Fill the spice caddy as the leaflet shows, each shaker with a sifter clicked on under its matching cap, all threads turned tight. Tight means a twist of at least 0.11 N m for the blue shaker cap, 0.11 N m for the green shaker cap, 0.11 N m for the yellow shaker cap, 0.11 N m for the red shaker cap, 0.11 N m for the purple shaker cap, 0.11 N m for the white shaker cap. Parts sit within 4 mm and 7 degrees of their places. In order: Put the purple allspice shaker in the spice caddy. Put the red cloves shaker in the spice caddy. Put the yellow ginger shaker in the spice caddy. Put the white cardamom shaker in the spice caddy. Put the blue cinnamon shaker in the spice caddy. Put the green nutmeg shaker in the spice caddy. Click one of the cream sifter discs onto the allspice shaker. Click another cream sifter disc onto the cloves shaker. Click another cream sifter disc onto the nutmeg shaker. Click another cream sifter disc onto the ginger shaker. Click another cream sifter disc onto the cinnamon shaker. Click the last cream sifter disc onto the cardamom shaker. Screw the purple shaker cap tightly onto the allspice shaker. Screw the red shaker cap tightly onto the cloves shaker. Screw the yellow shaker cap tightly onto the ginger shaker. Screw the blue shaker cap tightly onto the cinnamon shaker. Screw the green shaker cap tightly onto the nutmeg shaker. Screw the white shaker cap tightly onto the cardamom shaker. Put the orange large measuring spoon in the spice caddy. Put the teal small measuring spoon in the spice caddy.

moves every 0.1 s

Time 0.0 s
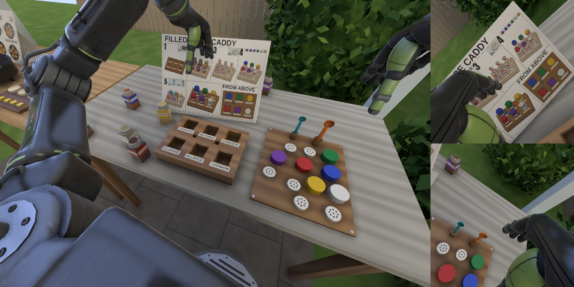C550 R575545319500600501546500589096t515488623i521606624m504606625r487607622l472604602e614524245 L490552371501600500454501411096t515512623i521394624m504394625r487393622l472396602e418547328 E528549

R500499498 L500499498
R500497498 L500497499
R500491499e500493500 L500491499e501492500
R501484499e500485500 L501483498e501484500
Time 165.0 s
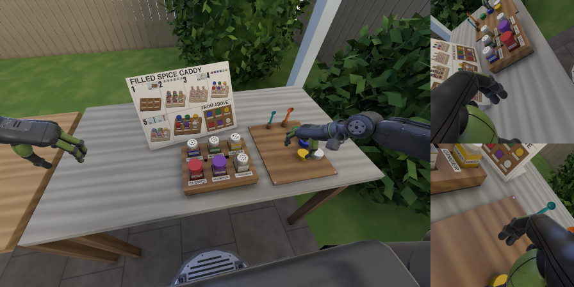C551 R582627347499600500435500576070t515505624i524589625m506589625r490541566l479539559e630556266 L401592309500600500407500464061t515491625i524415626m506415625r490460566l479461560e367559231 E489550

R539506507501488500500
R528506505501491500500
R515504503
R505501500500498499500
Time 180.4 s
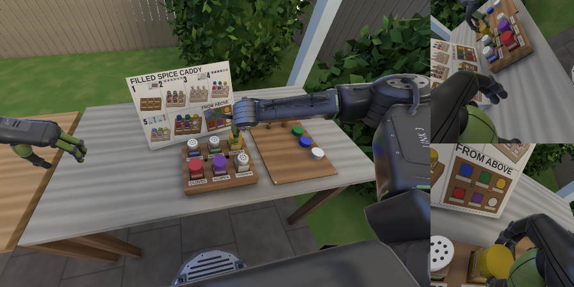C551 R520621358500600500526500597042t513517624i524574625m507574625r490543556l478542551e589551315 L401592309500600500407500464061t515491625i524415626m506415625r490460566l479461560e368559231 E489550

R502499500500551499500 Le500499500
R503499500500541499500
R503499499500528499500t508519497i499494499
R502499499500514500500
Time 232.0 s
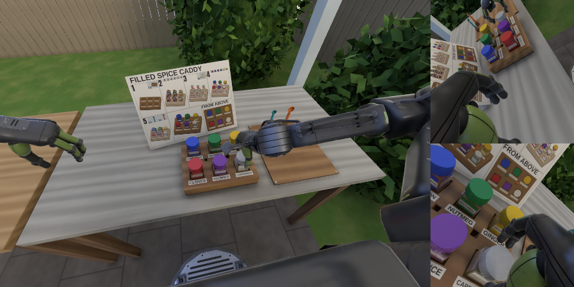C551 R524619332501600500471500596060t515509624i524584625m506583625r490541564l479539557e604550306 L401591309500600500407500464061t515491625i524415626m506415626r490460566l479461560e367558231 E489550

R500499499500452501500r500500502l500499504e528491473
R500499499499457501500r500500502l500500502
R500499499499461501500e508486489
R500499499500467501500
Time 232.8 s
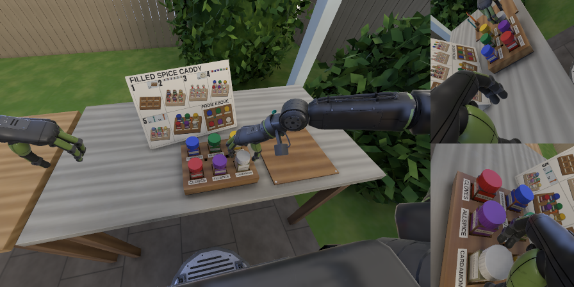C551 R524619333501600500403501524060t515509624i523584625m506584625r490540566l478539560e612545297 L401591309500600500407500464061t515491625i524415626m506415625r490460566l479461560e367558231 E489550

R500499498500467501500e496525507
R500499498500464501500e492526511
R500499498500457500500
R501499498500450500500
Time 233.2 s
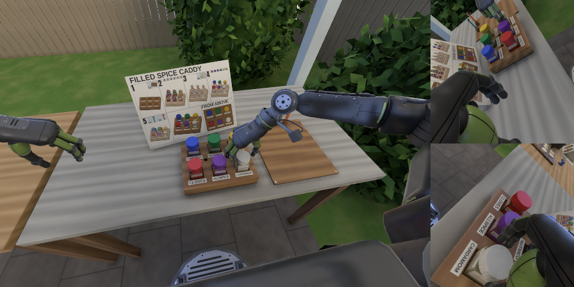C551 R524619332501600500406501466060t515509624i523584625m506584625r490540566l478539560e608555302 L401591309500600500407500464061t515491625i524415626m506415625r490460566l479461560e367558231 E489550

R501499498500446501500
R501499498499446500500
R501499499500446500500e458500527
R501499499500453500500
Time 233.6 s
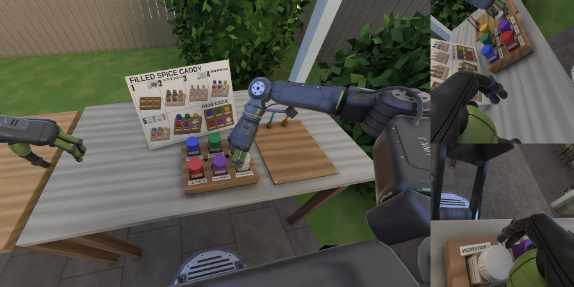C551 R524619332499600500458500409060t515509624i523584625m506584625r490540566l478539560e593557313 L401591309500600500407500464061t515491625i524415626m506415626r490460566l479461560e368558231 E489550

R501499499500473499500
R502499499500491499500
hold
hold
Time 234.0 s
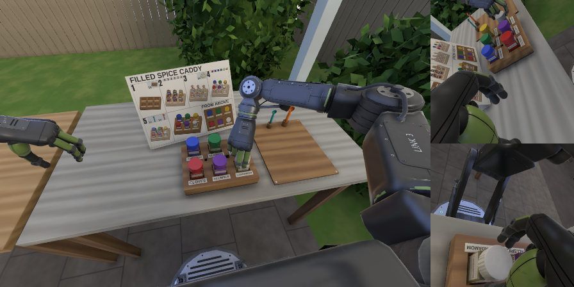C551 R525619332500600500472500404060t515509624i523584625m506584625r490540566l478539560e588557316 L401591308500600500407500464061t515491625i524415626m506415625r490460566l479461560e368558231 E489550

hold
R500500500t500503500i500497500m500498500
R500501500t500506500i500495500m500496500
R501501499i500495500
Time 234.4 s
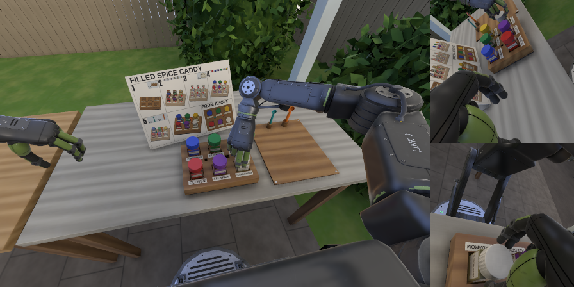C551 R524619332501600500472500404054t515512624i523581625m506581625r490540566l478539560e587557316 L401591309500600500407500464061t515491625i524415626m506415625r490460566l479461560e368558231 E489550

Rt500505500i500495500m500496500
Rt500504500i500495500m501496500
Rt500504500i500495500m501496500
Rt500499500i500496500m500496500
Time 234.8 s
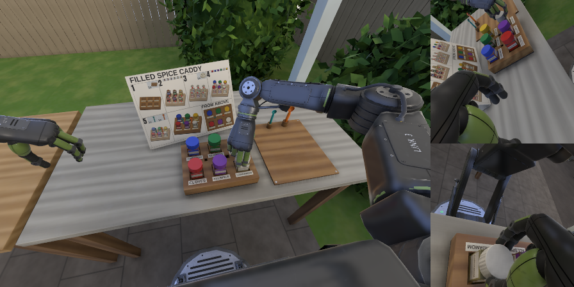C551 R524619332500600500472500404046t515516624i523576625m507576625r490540566l478539560e587557316 L401591308500600500407500464061t515491625i524415626m506415625r490460566l479461560e368558231 E489550

R501499499501502500500i500501500m500496501
R501499499501516500500i500501500m500496501
R501499499500531500500m500496500
R502500499500543500500t501507500i500497500m500498499r500500499e531499482
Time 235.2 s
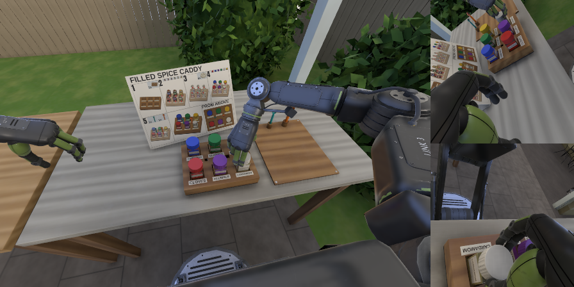C551 R524619332501600500444501417047t515514624i523576625m507574626r490540566l478539560e593558313 L401591308500600500407500464061t515491625i524415626m506415626r490460566l479461560e368558231 E489550

R502500500501551500500t501514498i500493499m500496498r500500497l501500497
R501500500501554501500t502520497i499491499m499493498
R501500499501554501500t501517497m499491497r500500497e534493472
R500499499500548500500t501517497i499491498m499490497r500500497l501500498
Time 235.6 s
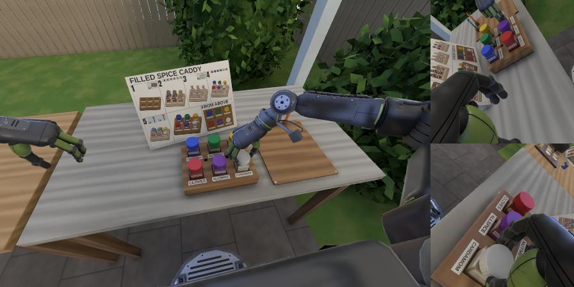C551 R524620332501600500402501481043t515517624i523574625m506574625r490540563l479539557e608556302 L401591309500600500407500464061t515491625i524415626m506415625r490460566l479461560e367558231 E489550

R500499499500541500500l501500498e517487483 Le500500502
R500500500501538500500r500500497l500500498
R501500500501535500500t502518497i499492499r500500497l500500498
R501499499500533501500e506493493
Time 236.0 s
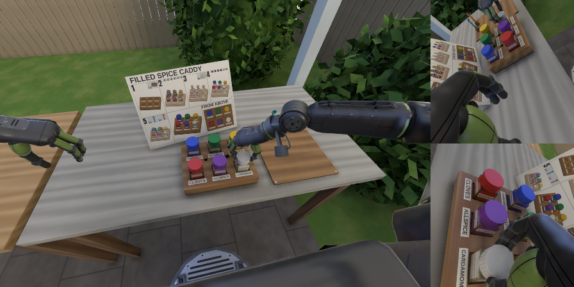C551 R524619332501600500406501534042t514517624i523573625m506574625r490540560l479539554e614552296 L401591309500600500407500464061t515491625i524415626m506415625r490460566l479461560e367558231 E489550

R501499499500533500500m500491498r500501497l500501498
R500500500500534500500
R500500500500536500500
R501499500500538500500r500501498l500501499
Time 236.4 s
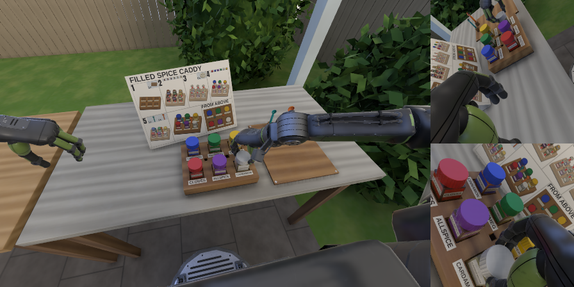C551 R524619332500600500434501575042t514517624i523574625m506574625r490541557l479540552e613552296 L401591309500600500407500464061t515491625i524415626m506415625r490460566l479461560e367558231 E489550

R501500500501543500500e481508520
R501500500501549499500
R500499500501553499500r499502499l500501499e460506536
R500499500501554499500
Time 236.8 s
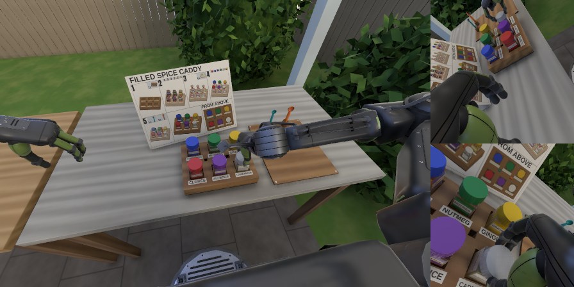C551 R524619332500600500500500600042t513517624i523573625m506574625r490543556l478542551e602555307 L401591309500600500407500464061t515491625i524415626m506415626r490460566l479461560e367558231 E489550

R501499500501547499500
R501499499500536499500
R501499499500522499500t507518497
R502499499500510499500
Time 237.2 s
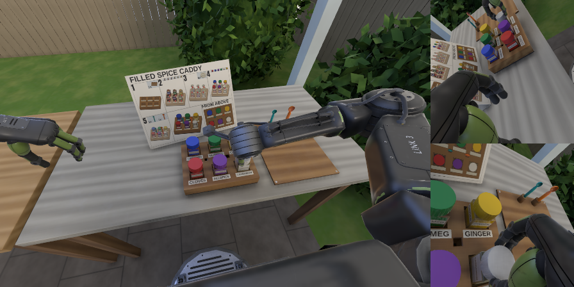C551 R525619332500600501543499590042t509517624i524573625m506574626r489543556l478542551e589559315 L401591309500600500407500464061t515491625i524415626m506415626r490460566l479461560e368558231 E489550

R502499499t510518497m500490497
hold
Rt510516498m500491498
Rt504507499i499497499m500496499
R501498499t499500500i500501500m499500500
Rt499497500i500503500m500503500
R501498499t499496500i500504500m500504500
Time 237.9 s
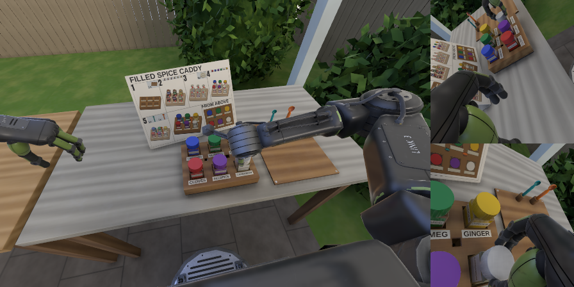C551 R525619332501600501544499590045t509515624i525574625m506576626r489543556l478542551e588559315 L401591309500600500407500464061t515491625i524415626m506415625r490460566l479461560e368558231 E489550

R501495499t502491500i500511500m500511500r500499502l500499501
R501492499t504493500i499510500m500508499r500498506l501498505e502494500
R501488499t504496500i499507500r500499504l500499503e501490500 Le500499502
R502484500t503500500m500501500r501497504l501498505e501485500 Le500502501
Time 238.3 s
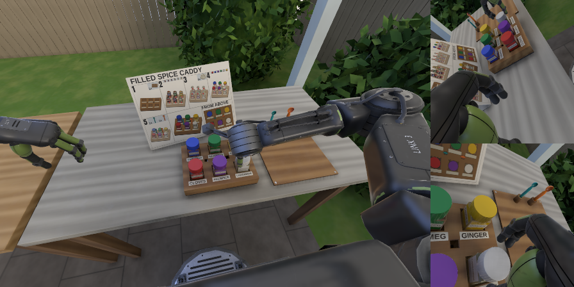C551 R525617332500600501544499590062t513508624i524585625m506585625r490542560l478540554e588558315 L401592309500600500407500464061t515491625i524415626m506415625r490460566l479461560e368558231 E489550

R512485502500495500500t502501500r501498504l500500503e516484492
R526485507500488500500
R537490511499479500500r500500502l501500502
R542493512499472501500r499501503l501499502
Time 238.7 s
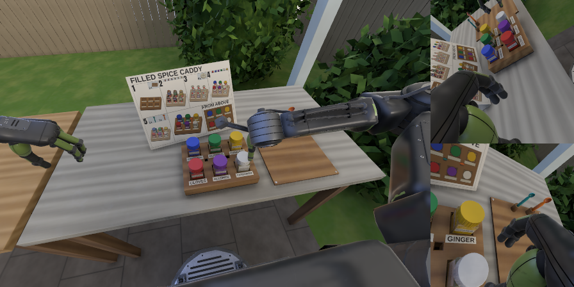C551 R534611335501600500528500596062t514509624i524585625m506585626r491540564l478540558e603552307 L401592309500600500407500464061t515491625i524415626m506415625r490460566l479461560e368558231 E489550

R544494513500469501500l501499502
R543495513500469500500
R542495513500469500500
R541495512500469501500
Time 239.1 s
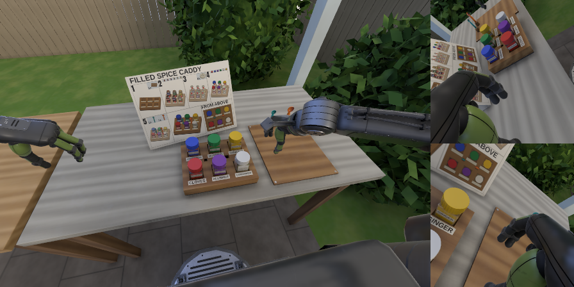C551 R552609341501600499483501599062t514509624i524585625m506585626r490540566l479539559e623553282 L401591309500600500407500464061t515491625i524415626m506415625r490460566l479461560e367558231 E489550

R540495512500470501500
R538495512501471500500
R537495512501472500500
R537495512500472500500
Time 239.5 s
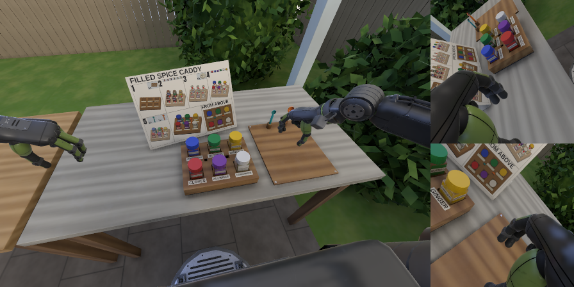C551 R568608347500600500444500583062t514509624i524585625m506585626r490540566l479539560e629554268 L401591309500600500407500464061t515491625i524415626m506415625r490460566l479461560e367558231 E489550

R537496511500471500500
R539496512500470500500
R541496512500469500500
R541496513500468500500
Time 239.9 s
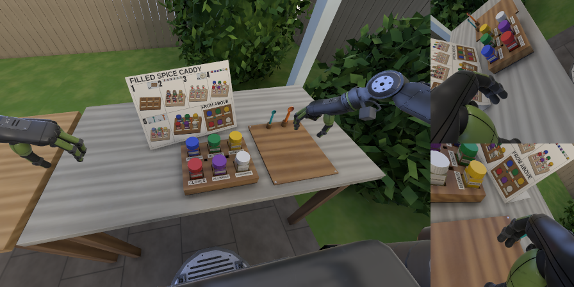C551 R586606353501600499415501552062t514509624i524585625m506585626r490540566l479539560e628554272 L401591309500600500407500464061t515491625i524415626m506415625r490460566l479461560e367558231 E489550

R540497513501469500500e486495531 Le499500500
R535498511501474500500
R528498508501482500500
R515500503500491500500
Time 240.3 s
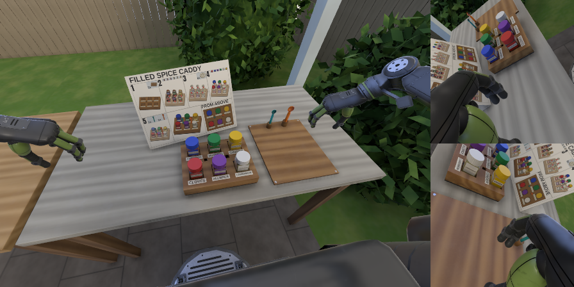C551 R600605358500600500401500517062t514509624i524585625m506585626r490540566l479539560e622552283 L401591309500600500407500464061t515491625i524415626m506415625r490460566l479461560e367558231 E489550

R505500500500497499500
R500499499
hold
hold
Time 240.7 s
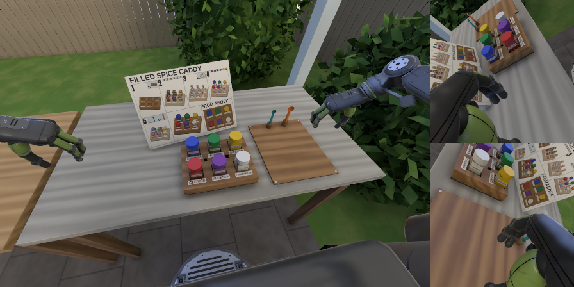C551 R602606358500600500401500514062t514509624i524585625m506585626r490540566l479539560e622552285 L401591309500600500407500464061t515491625i524415626m506415626r490460566l479461560e367558231 E489550

hold
R499499499
hold
R499498498
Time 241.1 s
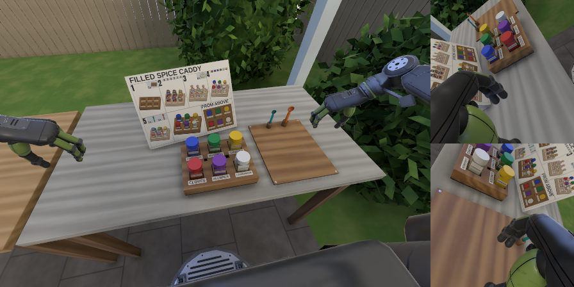C551 R601606358501600500401501514062t514509624i524585625m506585626r490540566l479539560e622552285 L401591309500600500407500464061t515491625i524415626m506415626r490460566l479461560e367558231 E489550

hold
hold
hold
B499497504
B498488515
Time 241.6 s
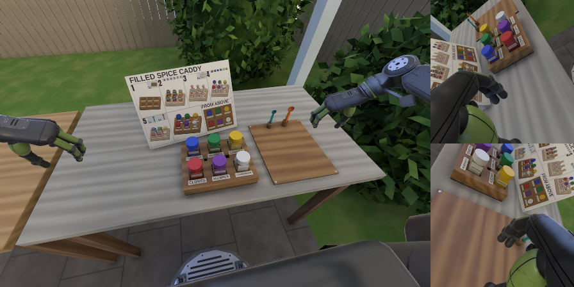C551 R601605358501600500401501514062t514509624i524585625m506585626r490540566l479539560e622552284 L401591309500600500407500464061t515491625i524415626m506415625r490460566l479461560e367558231 E489550

B496476530
B495463545
B494453557
B494447565
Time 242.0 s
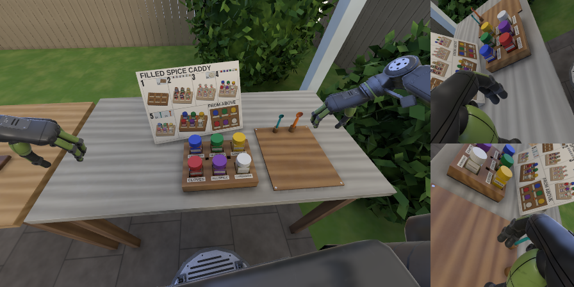C551 R602605358501600500401501514062t514509624i524585625m506585626r490540566l479539560e623552285 L402591309500600500407500464061t515491625i524415626m506415626r490460566l479461560e369558231 E489550

B493445568
B494446567
B494451562
B495458553
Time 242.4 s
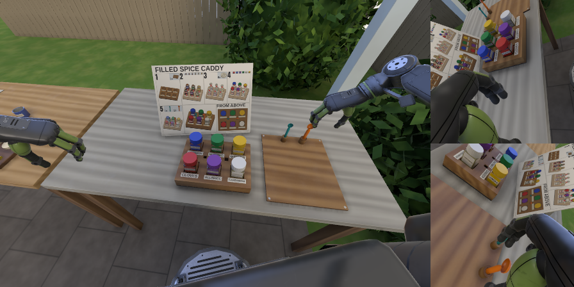C551 R601606358500600500401500514062t514509624i524585625m506585626r490540566l479539560e621552285 L401591309500600500407500464061t515491625i524415626m506415625r490460566l479461560e366558231 E489550

B496468541
B497480526
hold
hold
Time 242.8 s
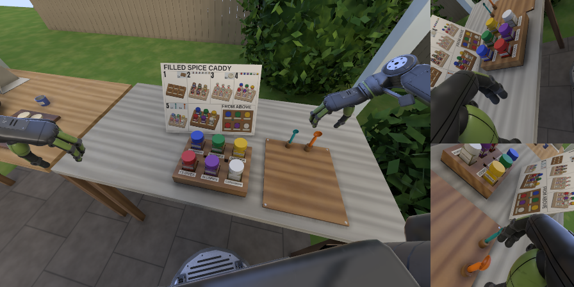C551 R600606358500600500401500514062t514509624i524585625m506585626r490540566l479539560e620552284 L400591309500600500407500464061t515491625i524415626m506415625r490460566l479461560e365558231 E489550

hold
hold
hold
hold
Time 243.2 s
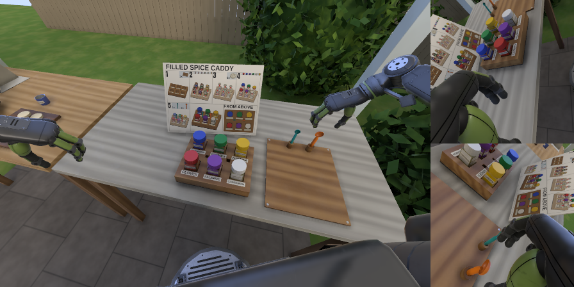C551 R601605358501600500401501514062t514509624i524585625m506585626r490540566l479539560e622552284 L401591309500600500407500464061t515491625i524415626m506415626r490460566l479461560e368558231 E489550

hold
hold
hold
R498499499t501502500i500499500m500499499
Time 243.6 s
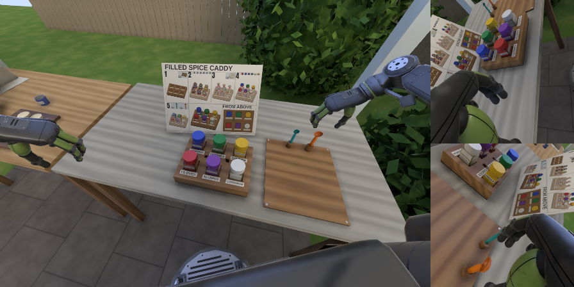C551 R601606358500600500401500514062t514509624i524585625m506585626r490540566l479539560e622552284 L401591309500600500407500464061t515491625i524415626m506415626r490460566l479461560e367558231 E489550

R498504500500501500500t501507500i500497500m500497499
R497509500500502500500t502524497i499488499m500489498r500500498l500500498
Rt500508500i500496500m500496500r500500499l500500499
R499501499t501523496i499487499m500487498r500500498l500500498
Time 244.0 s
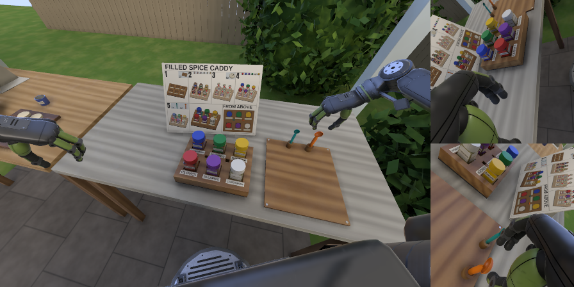C551 R600608358501600500401501516038t516525623i523577625m506577624r490540565l479539558e622553284 L401591309500600500407500464061t515491625i524415626m506415626r490460566l479461560e367558231 E489550

Rt499488501i501503500m500503501r500500501l500500501
Ri501504500
hold
R500499499t500493501
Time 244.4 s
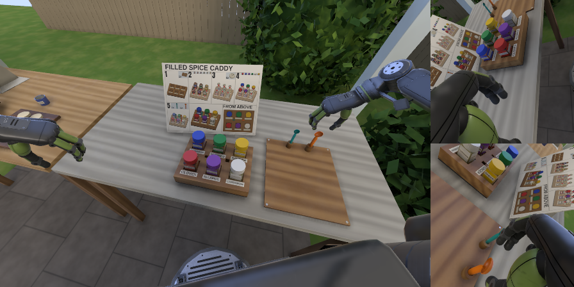C551 R600608358501600500401501516050t515515624i524580625m506580625r490540566l478539559e622553284 L401591309500600500407500464061t515491625i524415626m506415625r490460566l479461560e367558231 E489550

Rt500502500i500499500m500499500
R500505499500500501500t500507500i500495500m500495500
R500514500
R501520501i500495500m500495500
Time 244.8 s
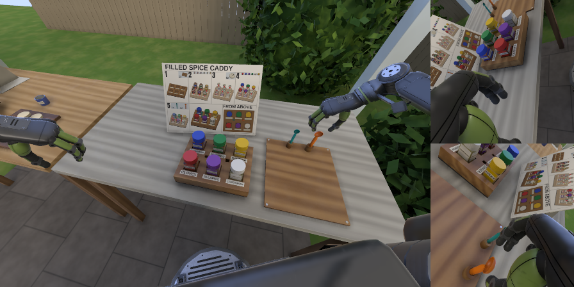C551 R600611359500600500401500516043t515519624i524577625m506576625r490540566l478539559e621554285 L401591309500600500407500464061t515491625i524415626m506415625r490460566l479461560e367558231 E489550

R501522500t500503500i500496500m500495500
R500523499t500503500i500496500m500495500
R500523499i500496500m500495500
R500521499t500503500i500496500m500495500
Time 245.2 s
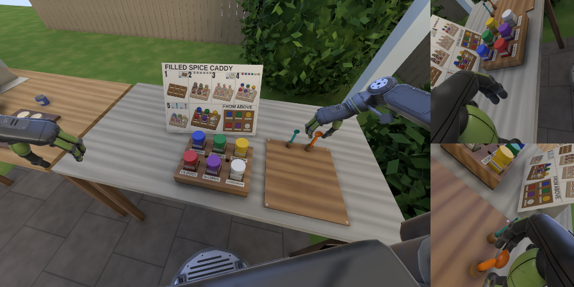C551 R601622359500600500401500516034t515522624i524572625m506570625r490540566l478539559e620557287 L401591309500600500407500464061t515491625i524415626m506415625r490460566l479461560e367558231 E489550

R499518499t500503500i500496500m500495500
R499512499t500503500i500496500m500495500
R500505499t500503500i500496500m500495500
Rt500503500i500496500m500495500
